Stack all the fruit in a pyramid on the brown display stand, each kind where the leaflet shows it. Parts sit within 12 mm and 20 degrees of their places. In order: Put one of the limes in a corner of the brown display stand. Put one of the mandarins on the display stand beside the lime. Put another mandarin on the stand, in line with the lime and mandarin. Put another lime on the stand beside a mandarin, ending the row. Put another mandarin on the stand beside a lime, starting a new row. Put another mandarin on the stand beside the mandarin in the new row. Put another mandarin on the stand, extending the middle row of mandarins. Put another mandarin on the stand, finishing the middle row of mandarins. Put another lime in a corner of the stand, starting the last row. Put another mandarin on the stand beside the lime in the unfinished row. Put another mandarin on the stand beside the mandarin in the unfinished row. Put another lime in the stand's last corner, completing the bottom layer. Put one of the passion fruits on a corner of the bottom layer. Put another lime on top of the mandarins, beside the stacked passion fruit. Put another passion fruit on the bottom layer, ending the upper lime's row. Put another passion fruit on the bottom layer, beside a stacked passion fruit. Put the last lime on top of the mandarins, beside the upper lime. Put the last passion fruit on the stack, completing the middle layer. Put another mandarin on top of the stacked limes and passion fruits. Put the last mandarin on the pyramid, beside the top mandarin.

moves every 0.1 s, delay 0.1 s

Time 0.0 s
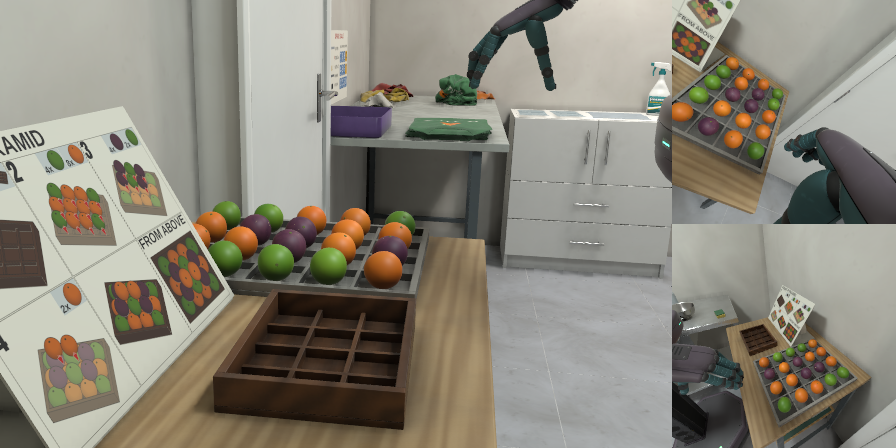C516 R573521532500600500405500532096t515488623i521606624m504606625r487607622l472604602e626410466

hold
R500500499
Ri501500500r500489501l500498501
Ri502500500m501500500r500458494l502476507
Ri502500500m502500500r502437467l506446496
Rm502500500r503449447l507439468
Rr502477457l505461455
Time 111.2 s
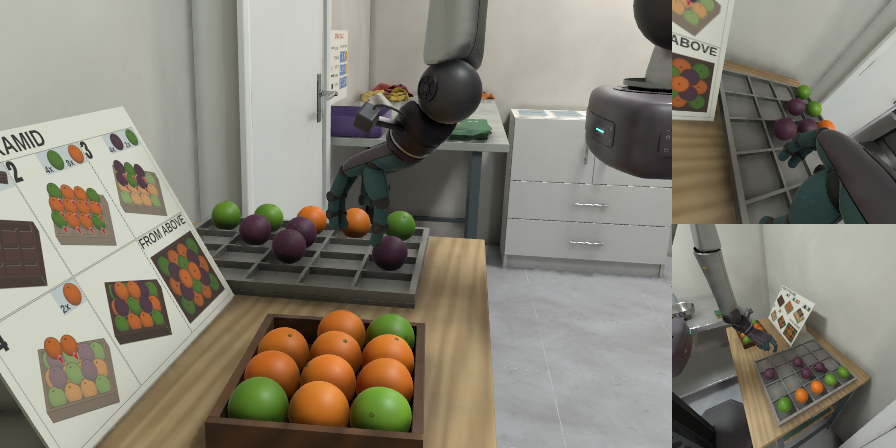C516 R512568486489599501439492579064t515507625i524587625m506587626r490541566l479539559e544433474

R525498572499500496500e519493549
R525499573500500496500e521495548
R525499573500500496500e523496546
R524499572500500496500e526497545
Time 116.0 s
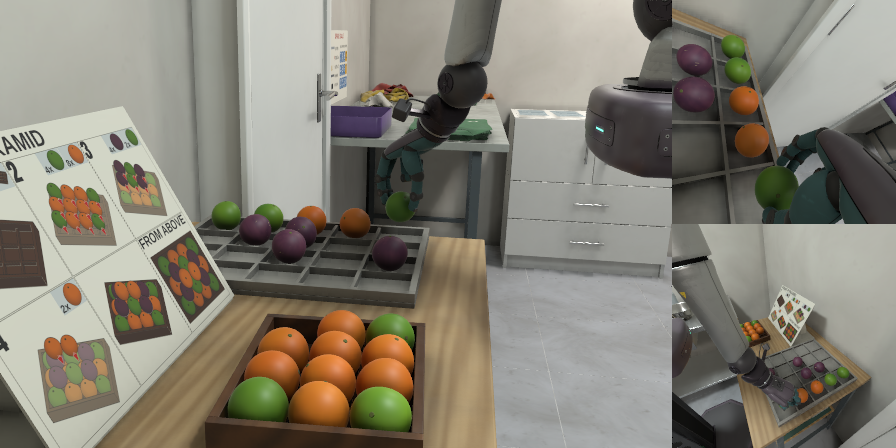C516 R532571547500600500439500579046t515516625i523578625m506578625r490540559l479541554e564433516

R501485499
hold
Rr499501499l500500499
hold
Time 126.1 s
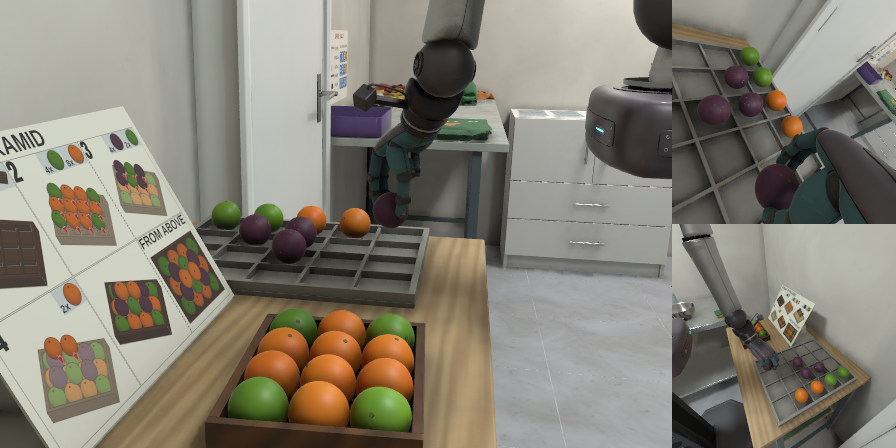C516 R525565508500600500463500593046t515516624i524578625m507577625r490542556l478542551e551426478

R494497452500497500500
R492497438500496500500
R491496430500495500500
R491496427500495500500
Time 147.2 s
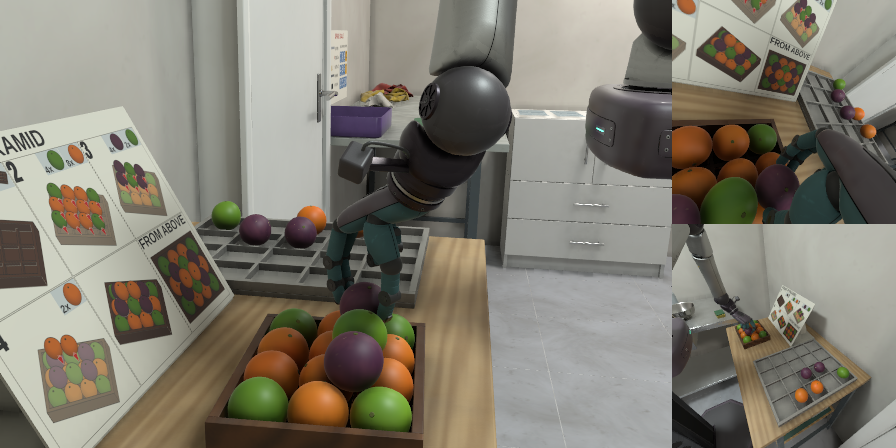C516 R511571424500600500439500579046t515516624i524578625m506578625r490543556l478542551e544439440

Rt500497500i500503500m500503500
Rt500495500i500505500m500505500
R501500501t500495500i500505500m500505500r500500503l501498503
Rm500503500r500499504l500499503
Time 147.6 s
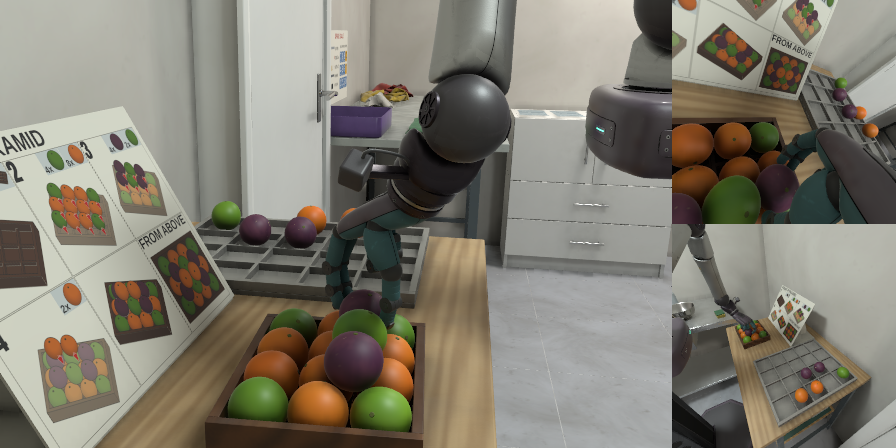C516 R511572424500600500439501579055t515512625i524582626m506582625r490543556l478542551e543441439

Rt500499500r500498507l501498506
Rr500499504l500499504
R501491501r500500504
R501478502r500500502l500500502
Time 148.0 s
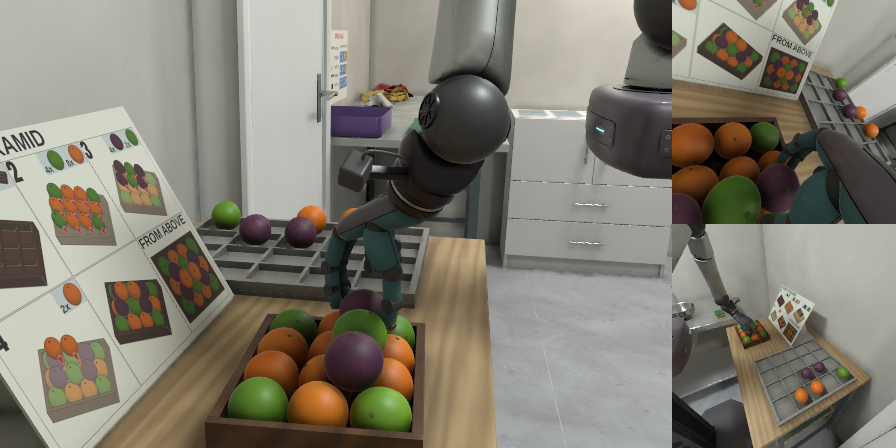C516 R511572424500600500439501579059t515509625i524584625m507584625r490541562l478540556e543441439

R499468514t500497500i500503500m500503500r500500502
R495467533500502500500r500500502l500500502
R491474553500503500500
R487485567500504500500r500499501l501500501
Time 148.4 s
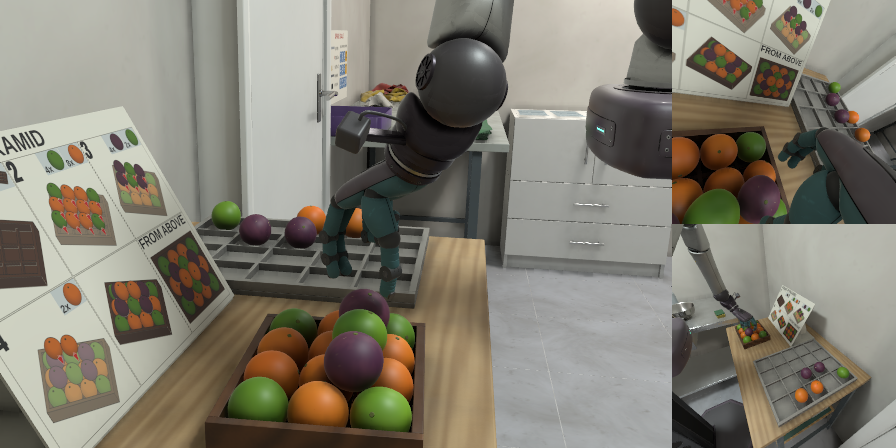C516 R510564429500600500440500580064t515507625i524586625m507586625r490541565l478540559e546434444

R486495574500505500500l501499501
R486501576500505500500
R486503576500506500500
R486504576501506501500
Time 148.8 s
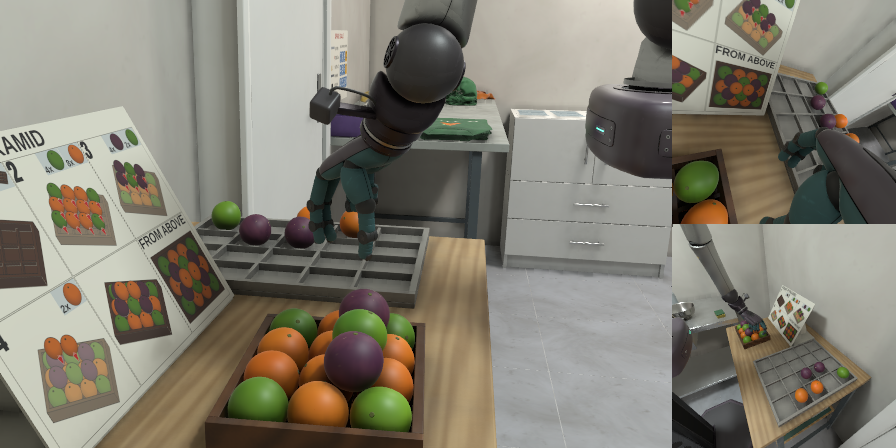C516 R506562452501600499444501583064t515507625i524587625m507587625r490540566l479539560e548429455

R486504577501506501500
R486505577501506500500e495503527
R486505577500507500500
R486504576500507500500
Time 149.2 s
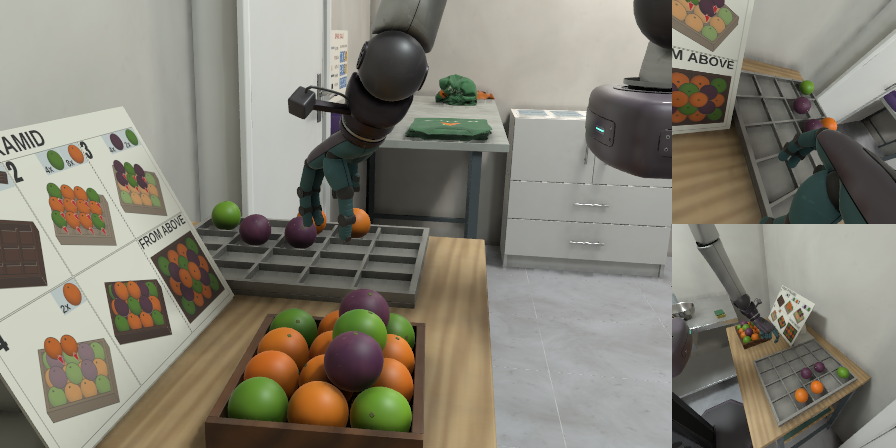C516 R501563476500600500449500586065t515507625i524587625m507587625r490540566l479539560e547429465

R486504576500506501500
R486504577500506501500
R486504577500506501500
R486505577500506500500
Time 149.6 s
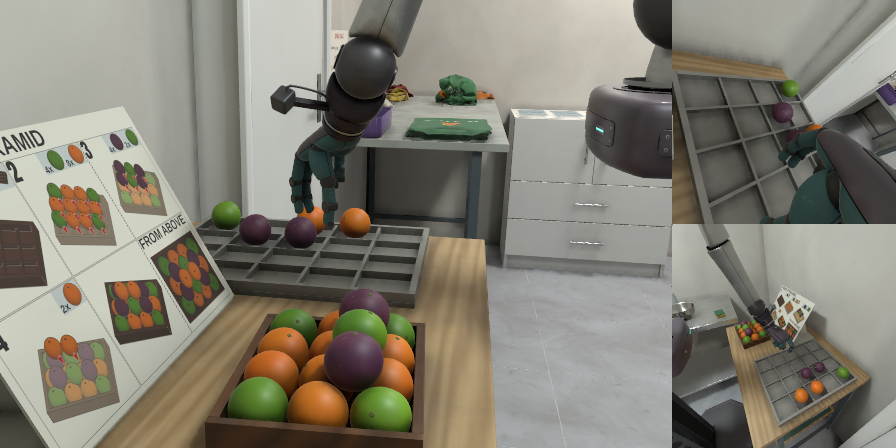C516 R496565500500600500455500589065t515507625i524587625m507587625r490540566l479539560e545431475

R486505575500506500500
R486507574501505500500
R488509564501504501500
R491513551501503501500
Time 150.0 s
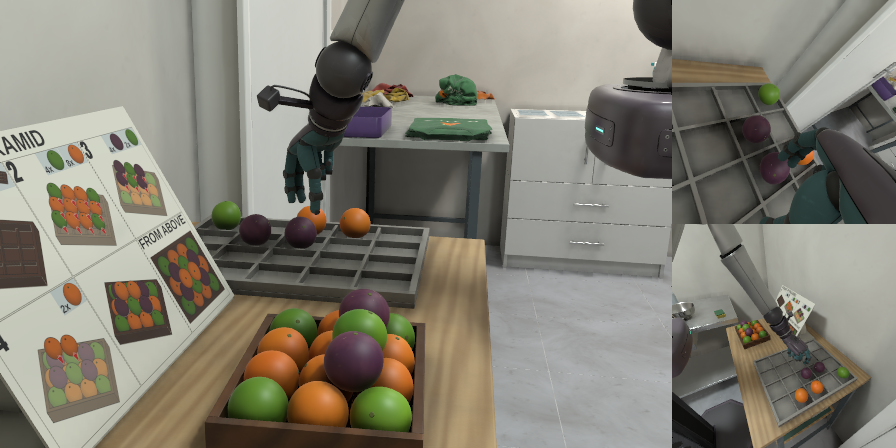C516 R491567523501600500461501592065t515507625i524587625m507587625r490540566l479539560e543436486

R495512534
R497508518500501500500
hold
hold
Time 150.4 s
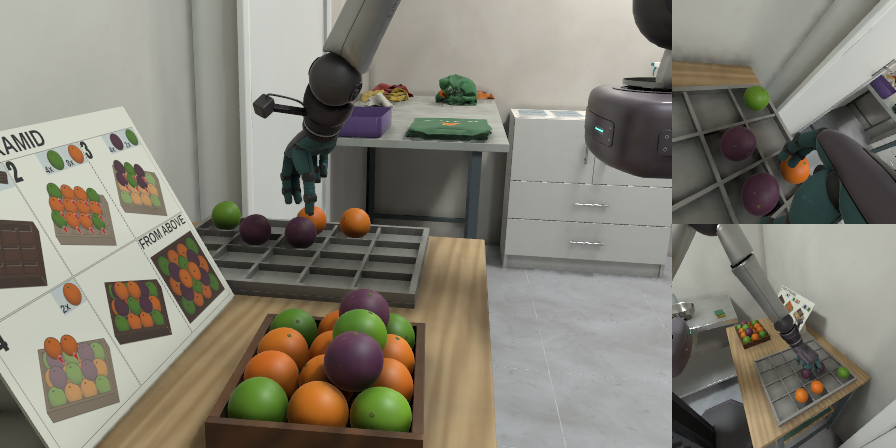C516 R489571535500600500463500593065t515507625i524587625m507587625r490540566l479539560e541441493

hold
hold
R501510499
R502520499
R502527499
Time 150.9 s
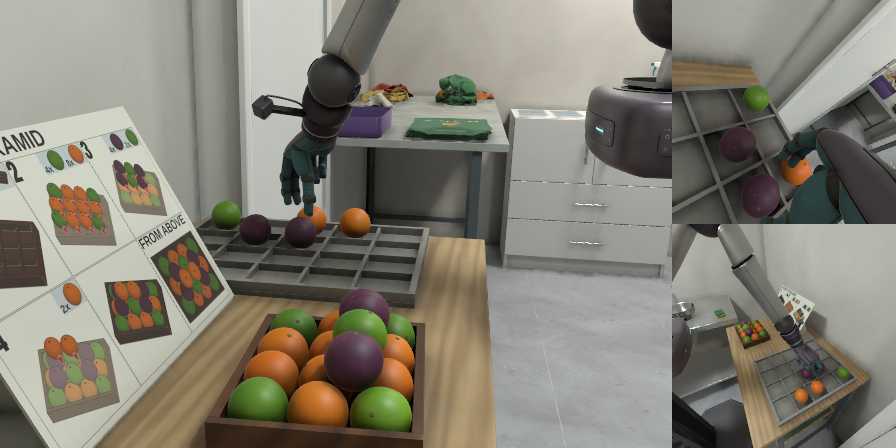C516 R489572535500600500463500593065t515507625i524587625m507587625r490540566l479539560e541442493

R501527500t500504500i500495500m500495500
R501522500
R501516500t500504500
Rt500503500
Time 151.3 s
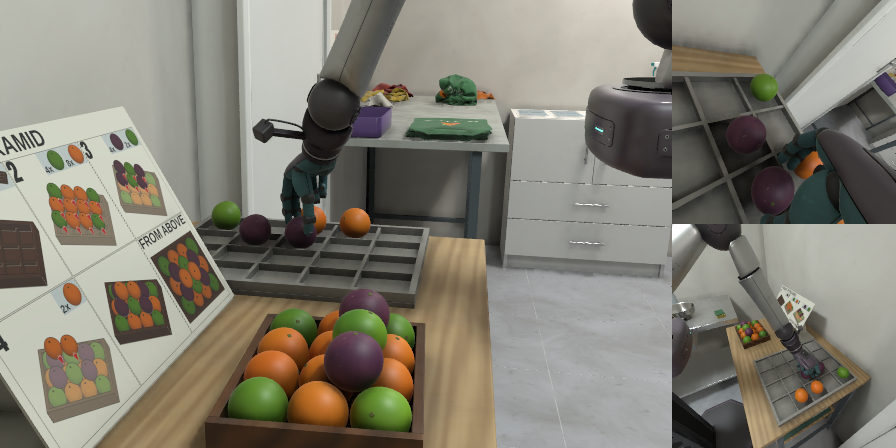C516 R489580535500600500463500593057t515510625i524582625m507582625r490540566l479539560e536448493

R501504500t501507500i499497500m500496500r500501498l500501498
Rt500501500i499500500m499500500r499500500l500501500
Rt500504500i500494500m500495500r500500501
Rt500500499i500499500m500499500l500500501
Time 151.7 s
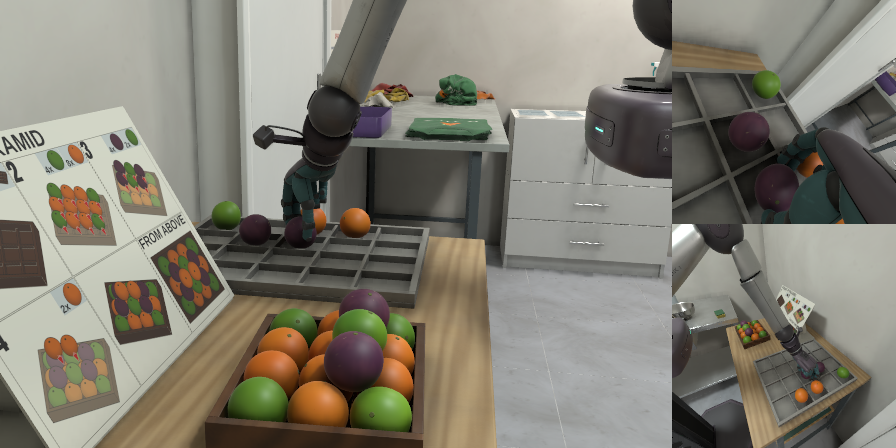C516 R489582535500600500463500593052t515513625i523581625m506581625r490540565l479540559e535450493

Rt500505500i500498500m500497500r500500499l500500499
Rt501510499i500497500m500496499r500500497l500500497
R501498499t501512499i500495500m500495499
R501492500r500500497l501501497
